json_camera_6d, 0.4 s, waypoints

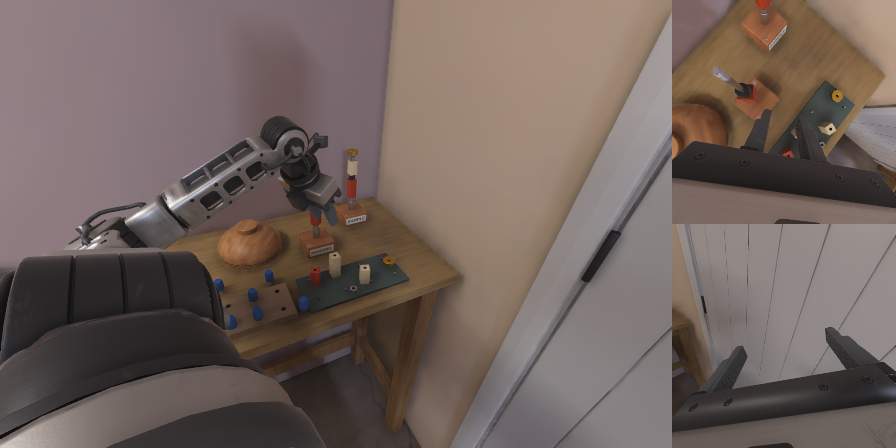R 461 195 -144, 56 -29 78, 79 -11 -61, 110. L -24 -17 630, 28 56 78, 77 35 -53, 35. Base. Head 55 33. Camera 465, 0 -84 -55
{"right": {"position": [0.461, 0.195, -0.144], "rotation": [-0.266, -0.949, -0.167, 0.787, -0.114, -0.606], "gripper": 0.110}, "left": {"position": [-0.024, -0.017, 0.630], "rotation": [0.572, -0.749, 0.334, 0.772, 0.354, -0.527], "gripper": 0.035}, "base": [0.000, 0.000, 0.000], "head": [0.962, 0.583]}

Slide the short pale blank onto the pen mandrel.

{"right": {"position": [0.461, 0.196, -0.143], "rotation": [-0.267, -0.949, -0.167, 0.787, -0.114, -0.606], "gripper": 0.110}, "left": {"position": [0.026, 0.022, 0.607], "rotation": [0.833, -0.550, 0.064, 0.394, 0.508, -0.766], "gripper": 0.035}, "base": [0.000, 0.000, 0.000], "head": [0.962, 0.583]}
